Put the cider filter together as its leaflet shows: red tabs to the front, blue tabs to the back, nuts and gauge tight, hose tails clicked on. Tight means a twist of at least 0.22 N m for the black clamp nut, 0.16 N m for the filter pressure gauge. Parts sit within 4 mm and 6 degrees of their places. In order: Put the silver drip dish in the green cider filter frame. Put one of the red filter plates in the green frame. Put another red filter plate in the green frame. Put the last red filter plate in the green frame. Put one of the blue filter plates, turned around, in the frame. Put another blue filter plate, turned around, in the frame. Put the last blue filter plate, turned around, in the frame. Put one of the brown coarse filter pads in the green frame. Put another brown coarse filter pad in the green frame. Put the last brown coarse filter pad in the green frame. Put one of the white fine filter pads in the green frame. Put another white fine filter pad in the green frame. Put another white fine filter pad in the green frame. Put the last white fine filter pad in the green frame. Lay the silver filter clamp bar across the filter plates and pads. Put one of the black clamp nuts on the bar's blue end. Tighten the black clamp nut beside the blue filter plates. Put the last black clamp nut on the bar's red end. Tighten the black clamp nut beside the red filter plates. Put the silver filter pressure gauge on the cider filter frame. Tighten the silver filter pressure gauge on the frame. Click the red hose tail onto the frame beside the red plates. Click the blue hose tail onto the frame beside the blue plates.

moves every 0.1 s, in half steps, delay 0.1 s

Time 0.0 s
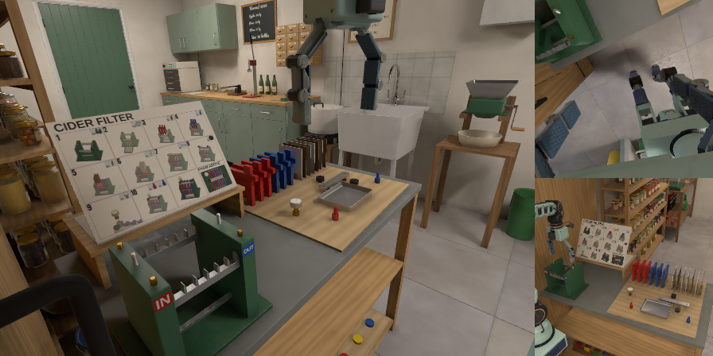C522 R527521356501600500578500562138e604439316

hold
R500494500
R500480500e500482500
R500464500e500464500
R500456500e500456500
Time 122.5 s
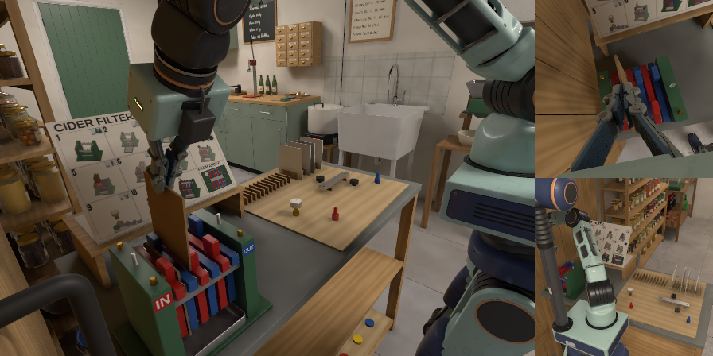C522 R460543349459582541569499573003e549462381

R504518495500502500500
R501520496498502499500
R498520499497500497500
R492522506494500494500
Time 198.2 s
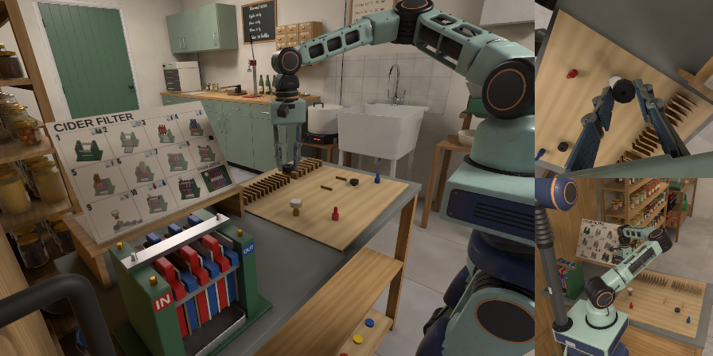C522 R510570444501600500402501482034e593481464

R444458386498452499500e427494466
R444458386500452500500e424496461
R444460386500454500500e424498455
R445460384497454501500e422500450
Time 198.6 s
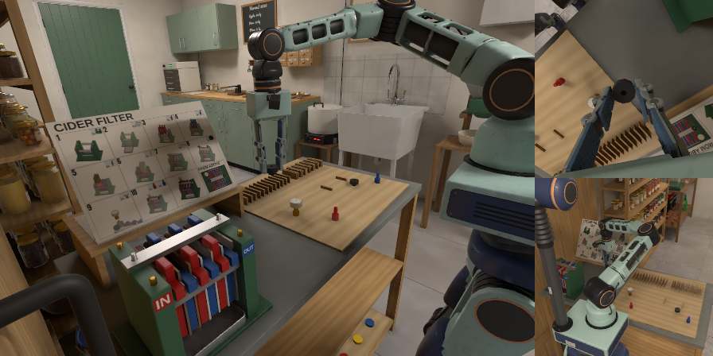C522 R498561419501600500415501448034e576479455

R445462388497454501500e425500445
R446466393499454502500e425506440
R447472395499456502500e430510438
R449480396499458502500e429512431
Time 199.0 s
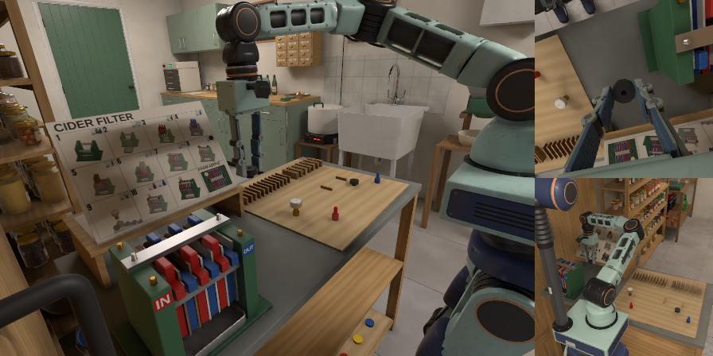C522 R486553395501600499438500422034e559480442

R450490400499460502500e435514427
R453506405499462502500e441520429
R461522418499466502500e447528437
R476538450499478502500
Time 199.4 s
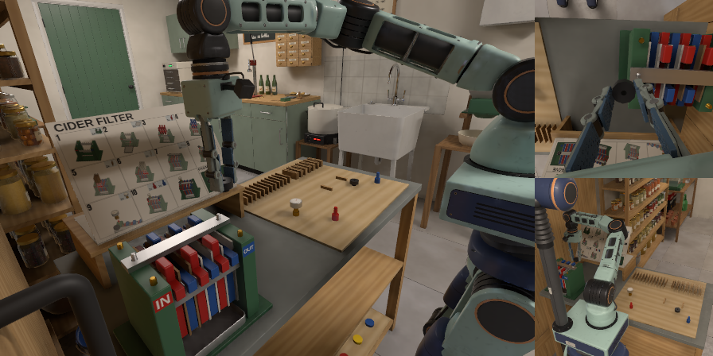C522 R476554374502600500462501407034e546485426

R490546480499490502500
R497530497
hold
hold
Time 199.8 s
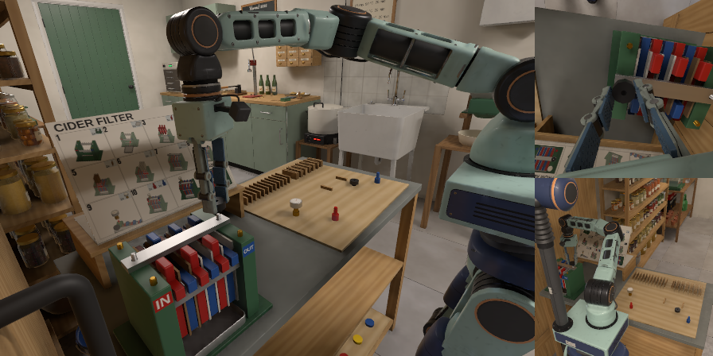C522 R474560371501600500467500406034e544488425

R502504501
R500510500501500503500
R500510500
R502506501
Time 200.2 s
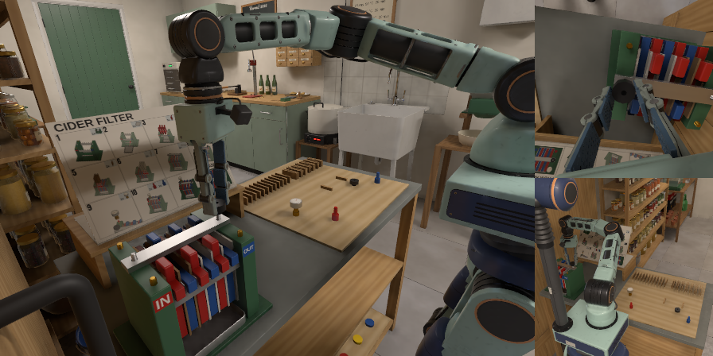C522 R474562371500600500467500406034e544488425

R501504503
hold
R499502502
R497500501
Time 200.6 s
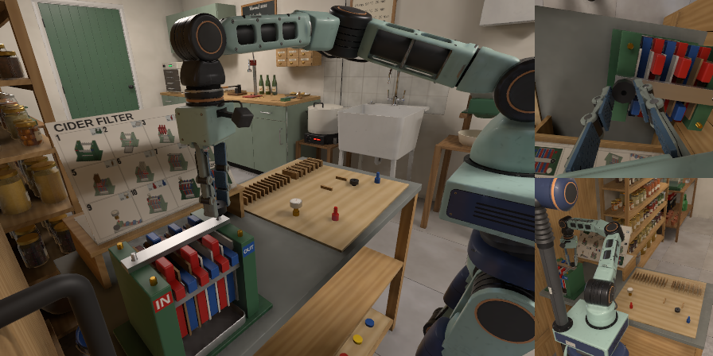C522 R475562372500600500467500406034e544488426

hold
R496500499
R499500497
R501500498
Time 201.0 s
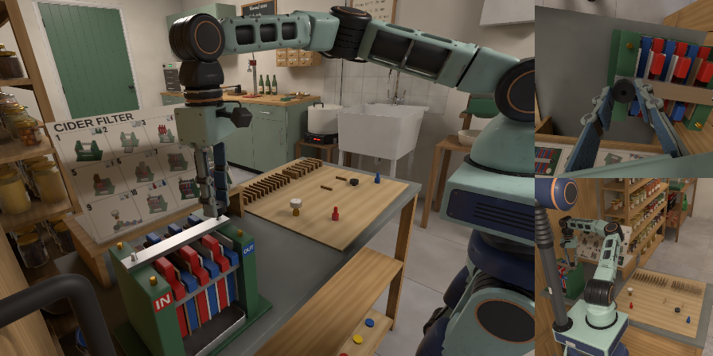C522 R474562372500600500467500406034e544489425

R503500499
hold
R502502501
R499506502
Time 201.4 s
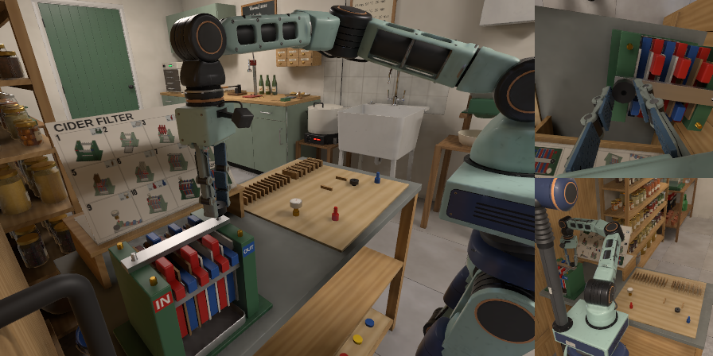C522 R475563371500600500467500406034e544488425

R497508501
R498508499
R500504500
hold
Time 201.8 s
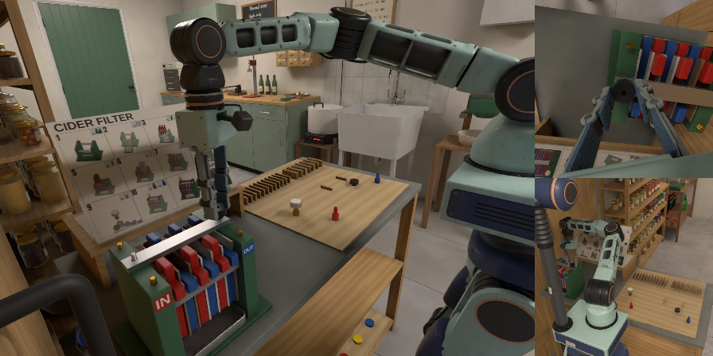C522 R475564372500600500467500406034e544489425

hold
R500502500502550501500e501496498
R500502500502600501500
R500502500502616501500e503480490
R500502500502620501500
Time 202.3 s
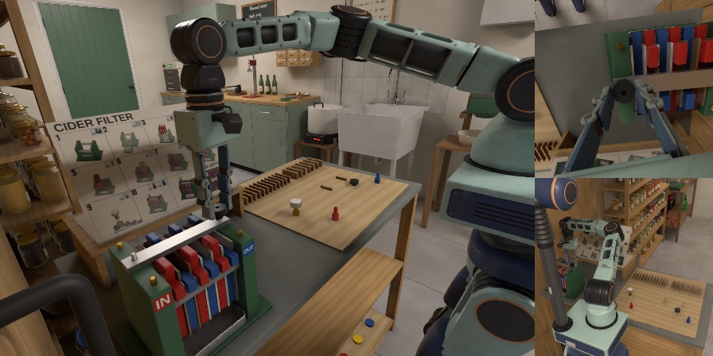C522 R475564372500600501427500432034e544486424

R500502500500618500500
R500502500500620500500e502480486
R500502500502620501500
R500502500500618500500
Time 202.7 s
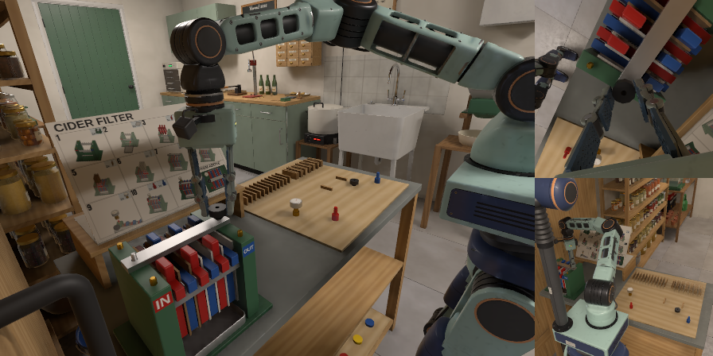C522 R475564372500600501401500515034e545481421

R498502499500618500500e503480484
R498502499500616500500
R498502499500618500500e503480484
R498502499500620500500
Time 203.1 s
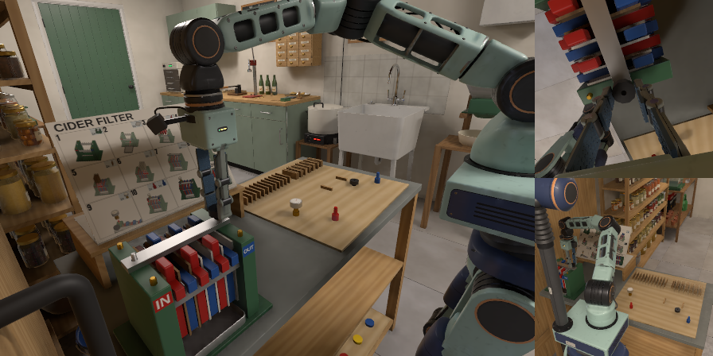C522 R475564372501600501449500586034e546476418

R498502499500620500500
R498502499502618501500e506480481
R498502499502620501500
R498502499500620500500
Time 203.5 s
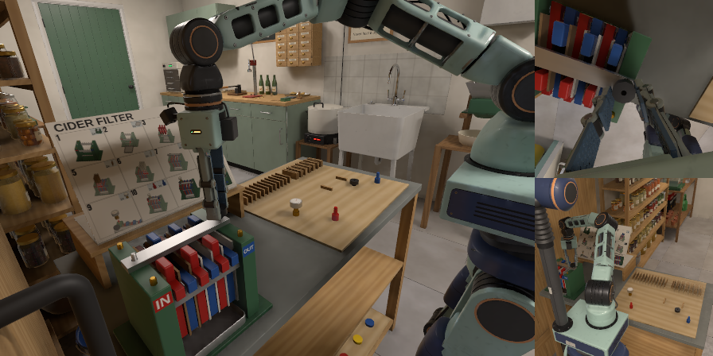C522 R475564371501600500537499593034e547471413

R498502499502618501500e508476475
R498502499502618501500
R498502499500618500500
R498502499502616501500e507482477
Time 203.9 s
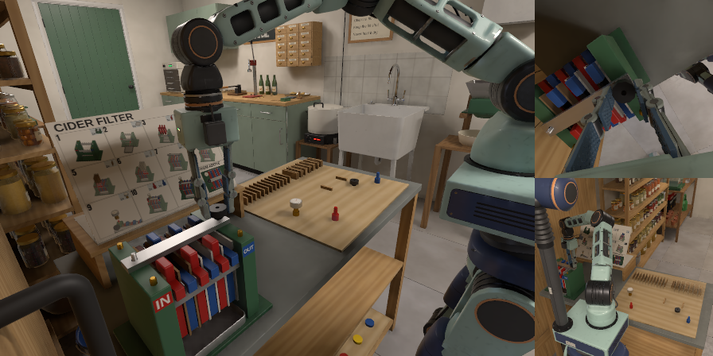C522 R475564371501600500596499529034e549466408

R498502499502616501500
R498502499500620500500
R498502499500620500500
R498502499502612501500
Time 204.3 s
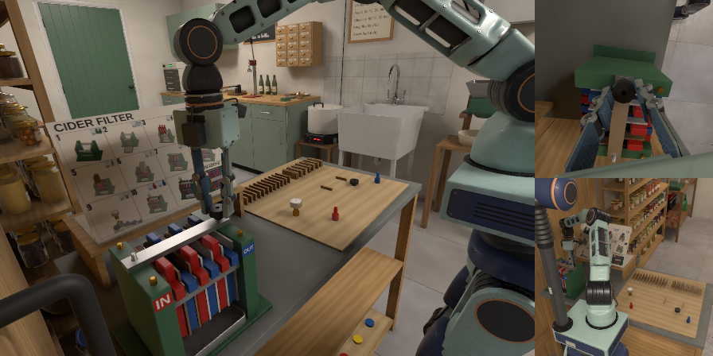C522 R475564371501600500583499444034e550462402

R498502499502570501500e506486468
R498502499500524500500
hold
hold
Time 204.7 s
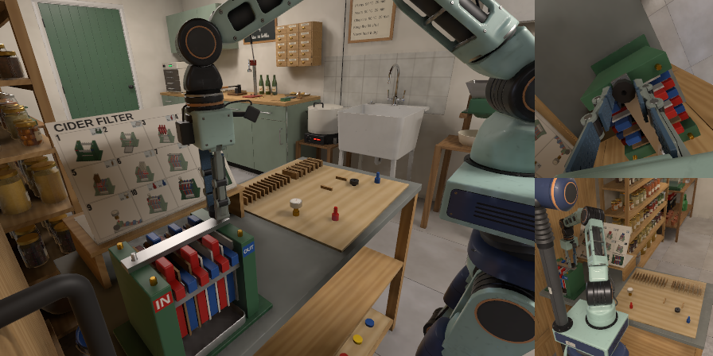C522 R475564371501600500552499415034e551460398

R498502499500500500510
hold
hold
hold
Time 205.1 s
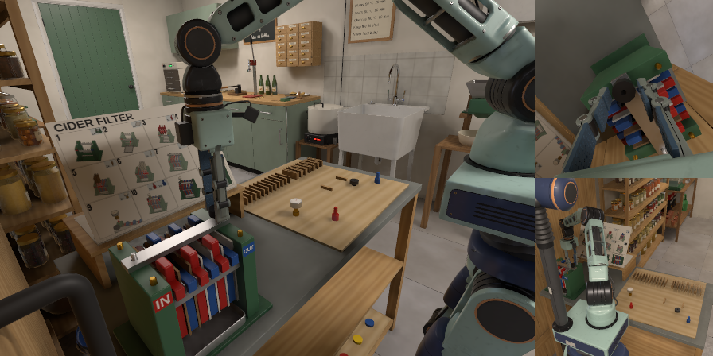C522 R474565371501600500552499415045e551460398

R502500501502474501500e502494492
R502500501500428500500
R501500498500398500500
R499502502500390500500
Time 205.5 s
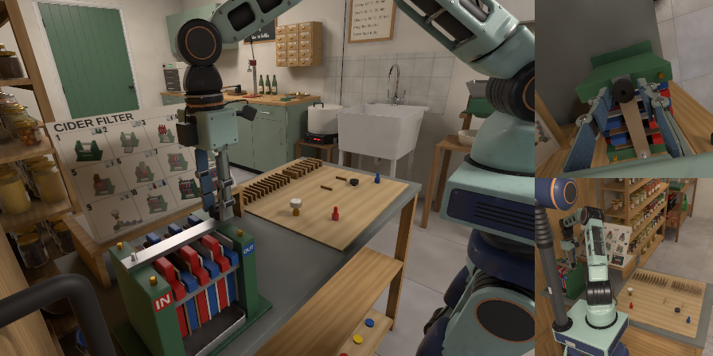C522 R475564371500600500584500446045e551461399

R502500501500388500500
R500498500500388500500
R500500500501388498500
R500502500501388498500e492524531
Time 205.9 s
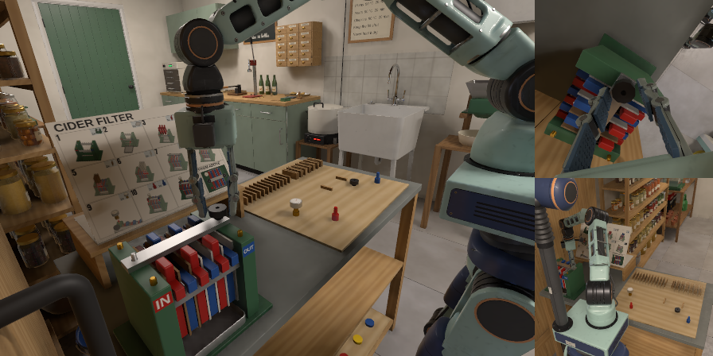C522 R475564371501600500596499528045e549463404

R500500500498390499500
R501500503498390499500
R500500500500390500500
R500502500501390498500e491522520
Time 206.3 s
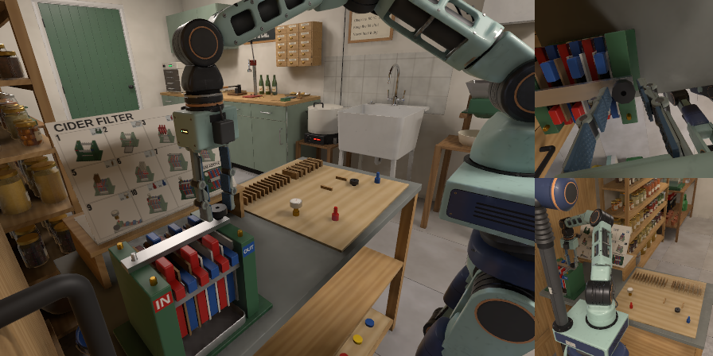C522 R475564372501600500543499590045e548468410

R500502500501388498500
R500502500500388500500e494524525
R501500498500388500500
R500500500500390500500
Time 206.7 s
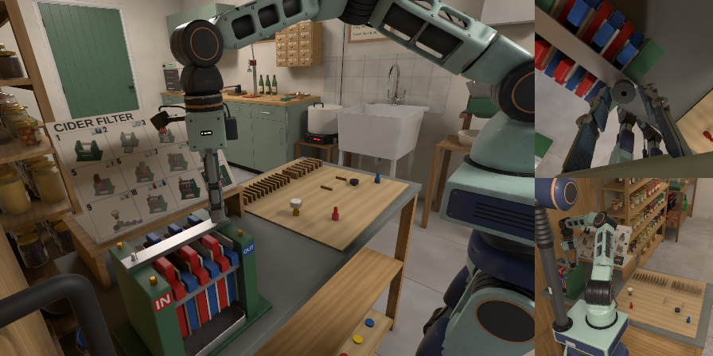C522 R475564371501600501461499592045e547473415

R500500500500390500500e493524521
R500500500500388500500
R499500502500388500500
R500500500501388498500e493524515
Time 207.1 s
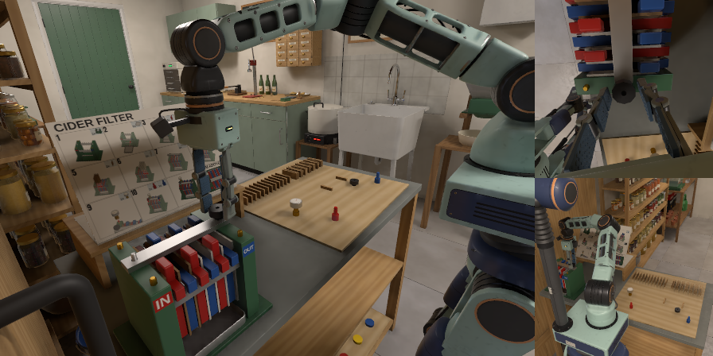C522 R475564372500600501405500532045e546477419

R500502500501390498500
R499502502500388500500
R500500500500390500500e497524516
R501500498500388500500
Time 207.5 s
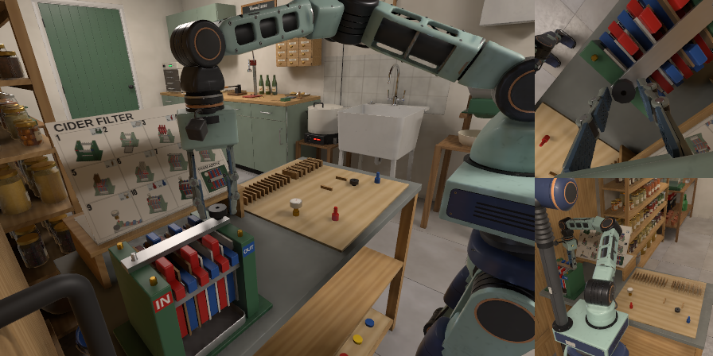C522 R475564372500600501413501450045e545483422

R498502499500390500500
R500500500500388500500e494524511
R500500500500414500500
R500500500500458500500
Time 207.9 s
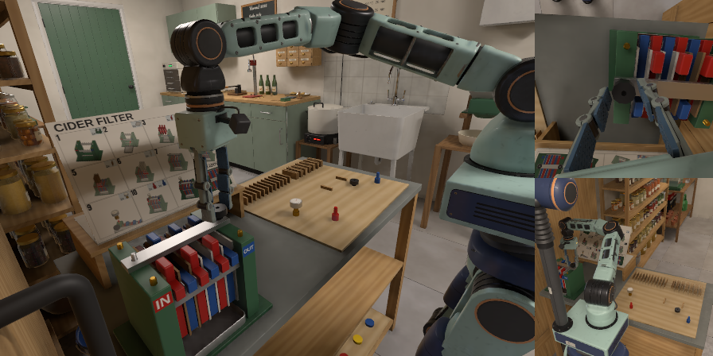C522 R474565372500600501472500404045e544487425

R500500500500490500500
hold
hold
R500500500500500500460
R500500500500500500460
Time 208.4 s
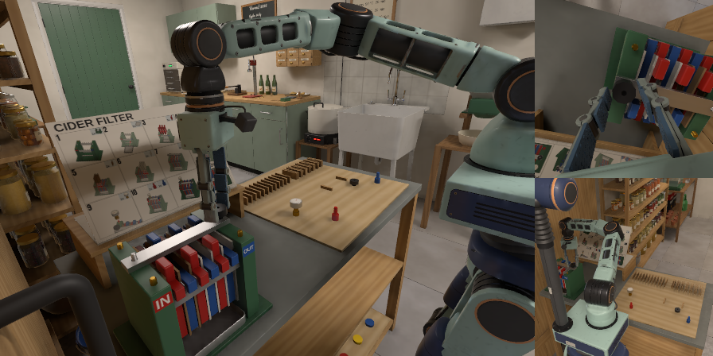C522 R474565372500600501477500403044e544487425

R500500500500500500460
R500500500500500500490
R500500500500500500490
R500500500500500500490
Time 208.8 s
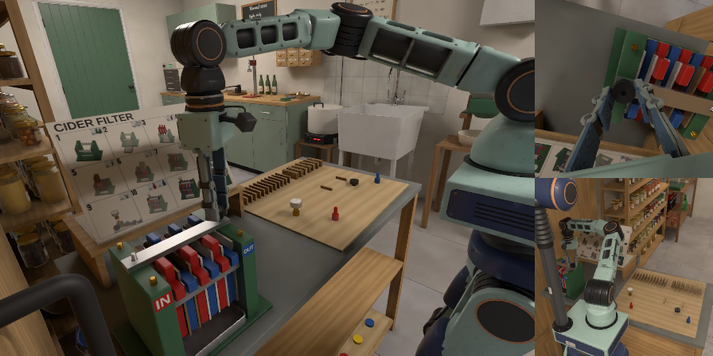C522 R474565372500600500477500403035e544487425

R500500500500526500500
R500500500500570500500
R500500500500602500500e504482493
R500500500500610500500
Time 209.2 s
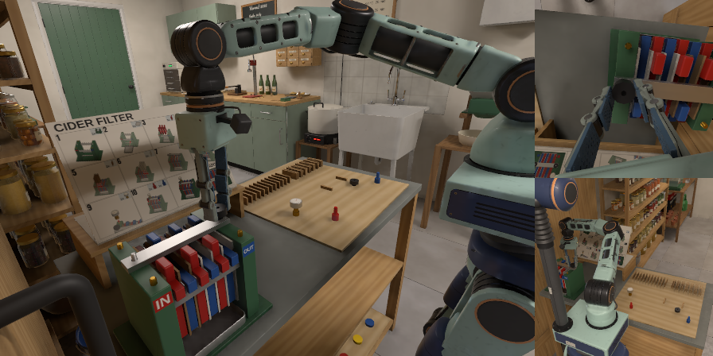C522 R474565372500600501445501416034e544485424

R500500500500612500500e504480489
R500500500500612500500
R500500500500612500500e504478487
R500500500502612501500
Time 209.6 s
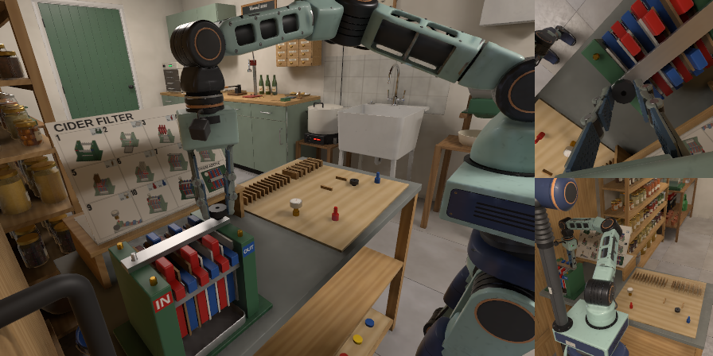C522 R475565372501600501401501486034e545480421

R500500500502610501500e505480485
R500500500500612500500
R500500500500612500500
R500500500502610501500e506476481
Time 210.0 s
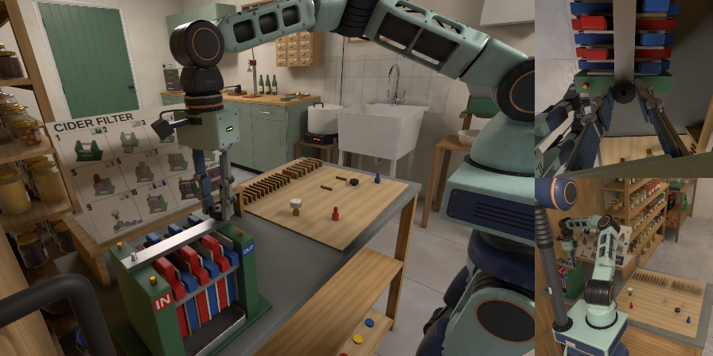C522 R475565372501600501423500564034e546475417

R500500500502614501500
R500500500502614501500
R500500500502612501500e507480479
R500500500502610501500
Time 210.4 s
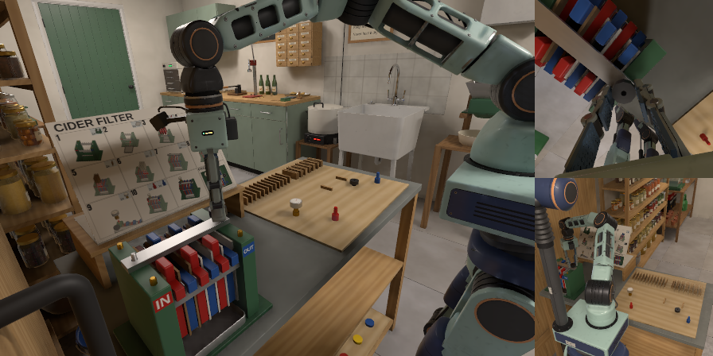C522 R475565371501600500498500600034e547470413

R500500500502612501500
R500500500502612501500e505480477
R500500500502612501500
R500500500502610501500
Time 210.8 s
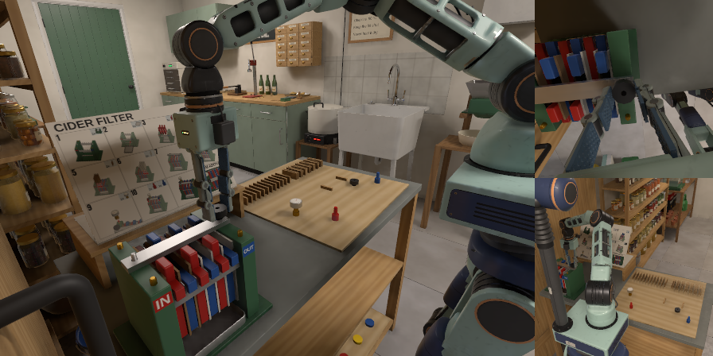C522 R475565371501600500573500568034e549466408

R500500500502612501500
R500500500500610500500e504486474
R500500500501612498500
R500500500501612498500
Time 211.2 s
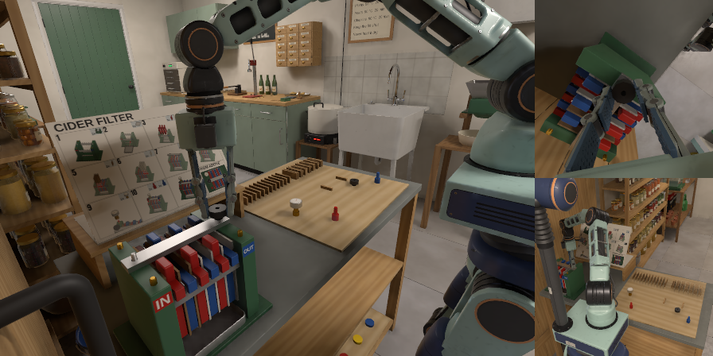C522 R475565371500600499600500491034e550462402

R500500500500612500500e505486472
R500500500500610500500
R500500500501588498500
R500500500501542498500
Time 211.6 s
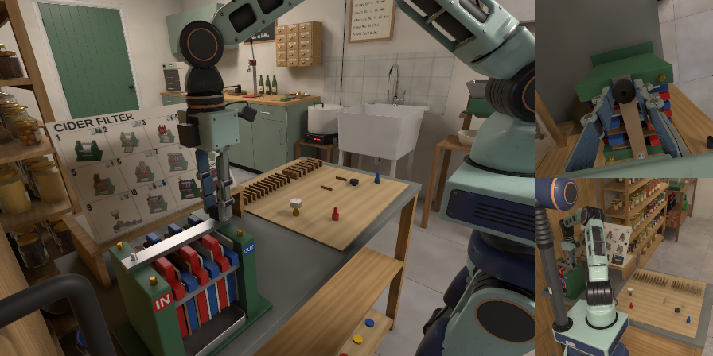C522 R475565371500600500561500421034e551459395

R500498500500510500500
hold
hold
R500498500500500500510
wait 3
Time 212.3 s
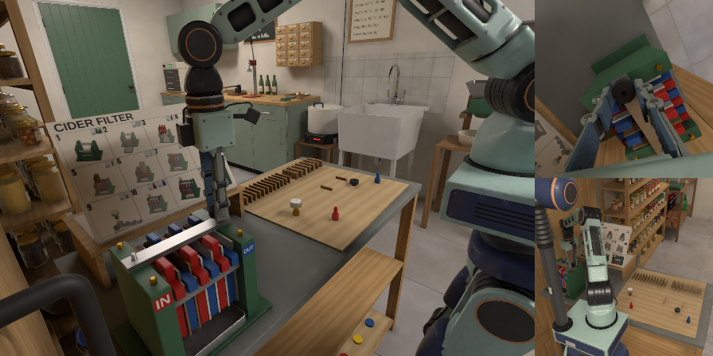C522 R475565371500600500552500415034e551459395

hold
hold
hold
hold
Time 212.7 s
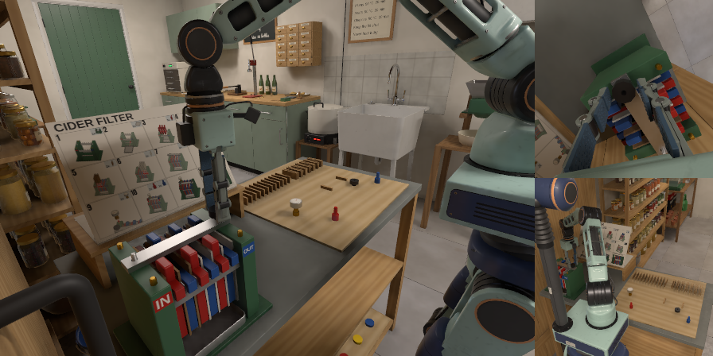C522 R475565371500600500552500415045e552459395

R500502500500474500500
R500504500500430500500
R502504501501398498500
R502500501501388498500
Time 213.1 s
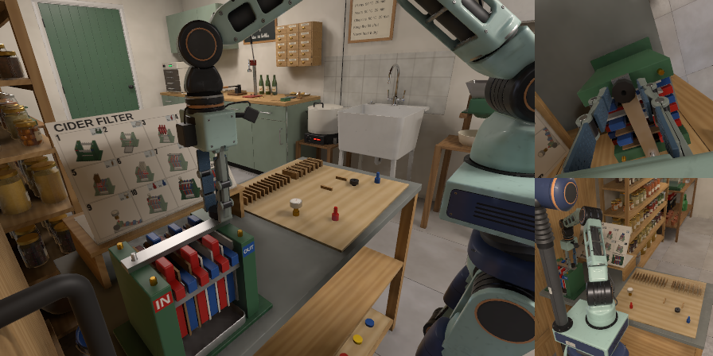C522 R475565371500600500578500437045e551460398

R500500500500388500500
R499500502500390500500e494516532
R500500500500388500500
R498500499498388499500
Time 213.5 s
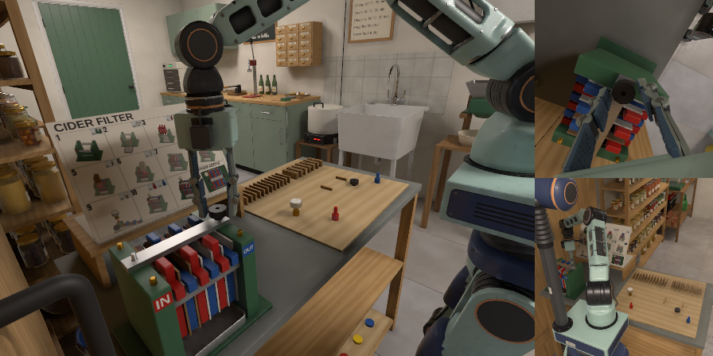C522 R475565371501600500599499517045e550463404

R500500500501388498500
R500500500501388498500e491522529
R500500500500388500500
R499500502500388500500
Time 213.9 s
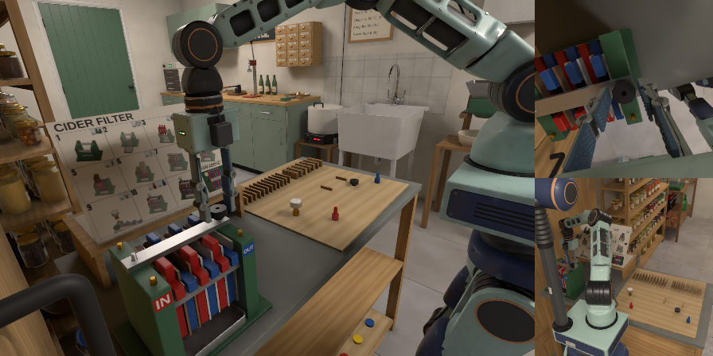C522 R475565371501600501552499585045e548467410

R500500500501390498500e493524523
R501500498501390498500
R500500500500388500500
R500500500498388499500e495522522
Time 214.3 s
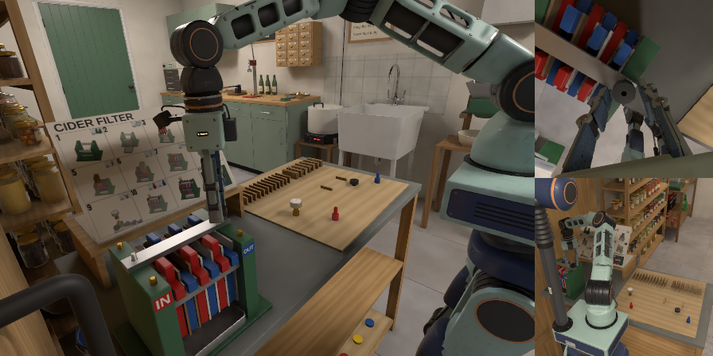C522 R475565372501600501471499596045e547472414

R500500500501390498500
R500500500500390500500e492524518
R500500500500388500500
R499500502500388500500
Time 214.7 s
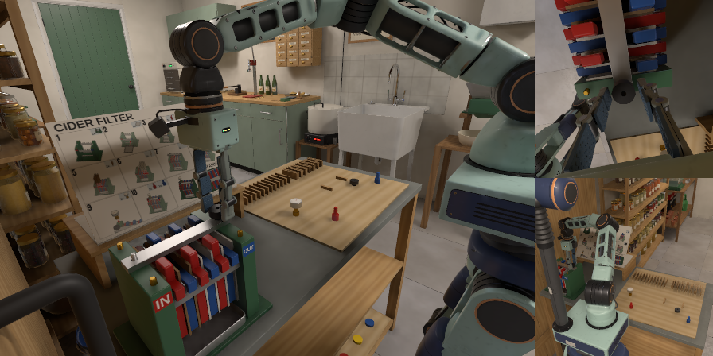C522 R475565371501600501410500543045e546477419

R500500500501386498500e495526517
R500500500500386500500
R500502500500390500500
R500500500500388500500e496524513
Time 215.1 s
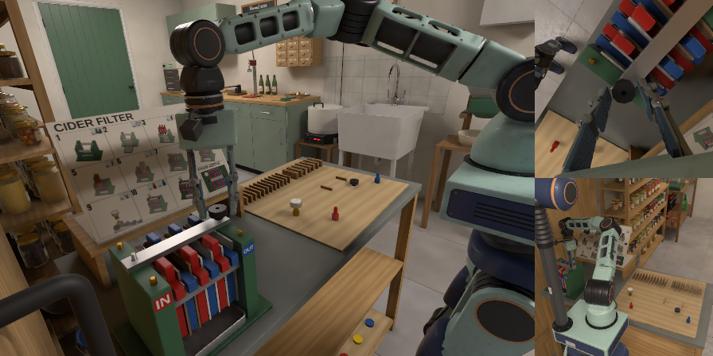C522 R474565372500600501409500459045e545482422

R500500500500390500500
R499500502500388500500e496524513
R500500500500414500500
R501500498500460500500
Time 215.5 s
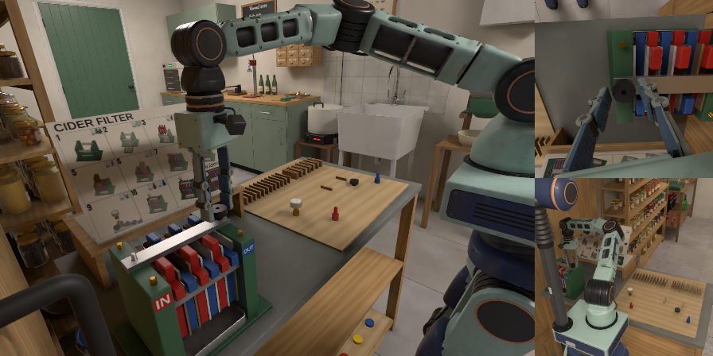C522 R474564372500600500467500405045e544486425

hold
R500500500500500500500
hold
hold
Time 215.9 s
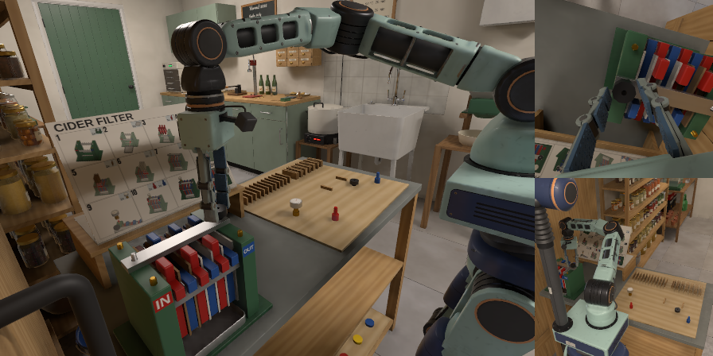C522 R474565372500600500477500403045e544487425

R500500500500500500460
R500500500500500500460
R500500500500500500460
R500500500500500500463
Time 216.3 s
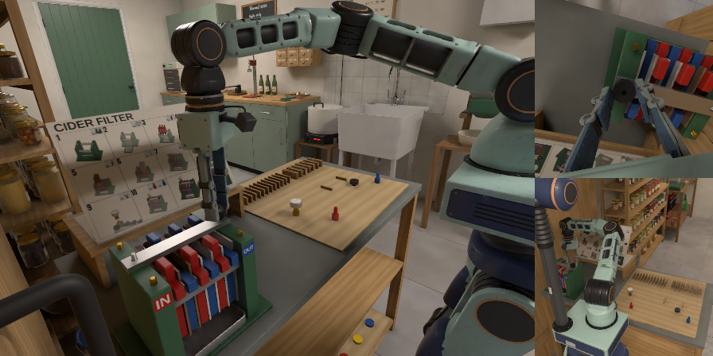C522 R474565372500600500477500403035e544487425

hold
hold
R500500500500526500500
R500500500500570500500e502488494
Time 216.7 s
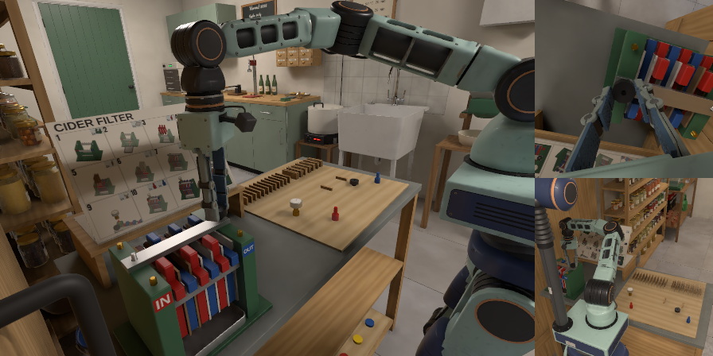C522 R474565372500600500469500405034e544486424

R500500500500600500500
R500500500500612500500e504480489
R500500500500612500500
R500500500500612500500
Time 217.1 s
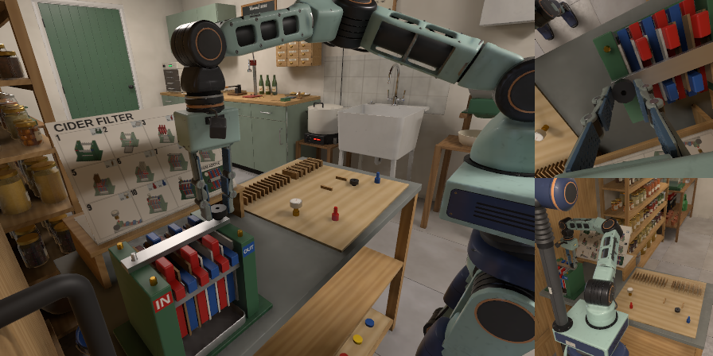C522 R475565372500600501411500455034e545482422

R500500500500612500500e503478484
R500500500500610500500
R500500500502610501500e504480482
R499500497502612501500
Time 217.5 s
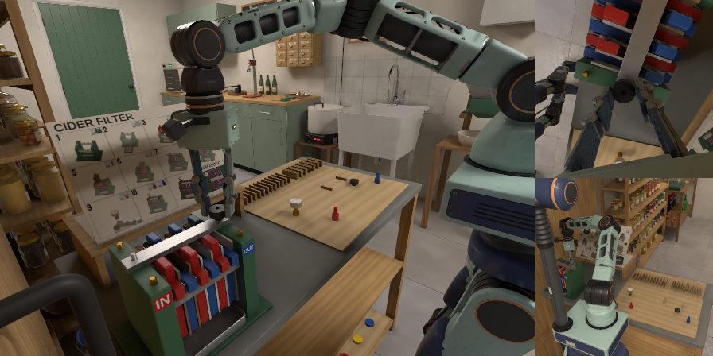C522 R475565372501600501407500537034e546477418

R498500499500612500500
R498500499500612500500e504480482
R498500499500612500500
R498500499499610502500
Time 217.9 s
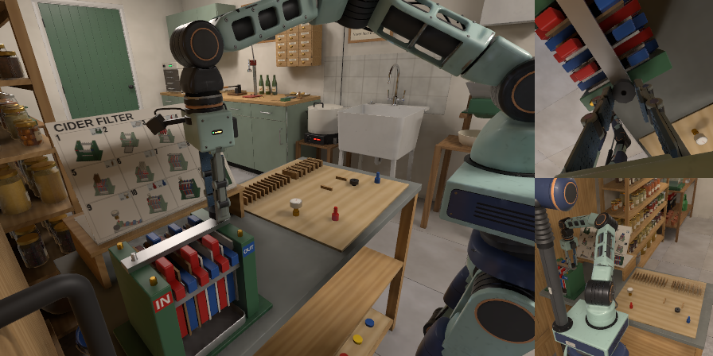C522 R475565372502600501467500594034e547472414

R498500499502610501500e506482481
R498500499502612501500
R498500499501612503500
R498502499501612503500
